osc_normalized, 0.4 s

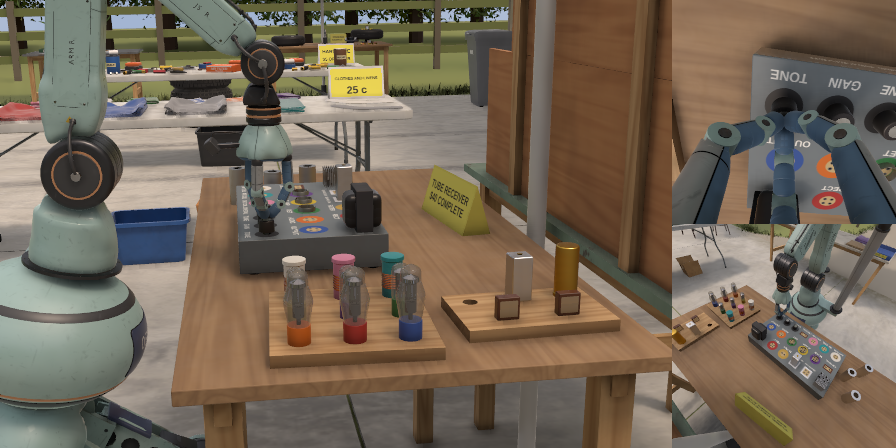R 265 -10 111, -1 0 -100, 39 92 -1, 1, tips 0 -8 147, 7 4 148, -8 5 147. Base. Camera 188 -1429 459, 13 96 -26, 99 -14 -2

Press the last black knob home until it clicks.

[0.000, 0.000, -0.057, 0.000, 0.000, 0.000, 0.99, 0.000, 0.021, -0.010, -0.026, -0.016, -0.020, 0.026, -0.018, -0.015, 0.000, 0.000, 0.000]
